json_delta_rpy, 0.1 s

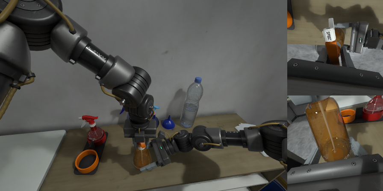R 428 48 79, -29 88 -38, 95 32 2, 76. L 425 46 193, 1 -2 -100, 5 -100 2, 32. Camera 129 8 630, 83 8 -56, 10 -100 0

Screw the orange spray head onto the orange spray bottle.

{"right": {"grip": 0.64}, "left": {"position": {"x": 0.0, "y": -0.3, "z": 0.9}, "rotation": {"roll": 0.0, "pitch": -0.4, "yaw": -0.2}, "grip": 0.00}}
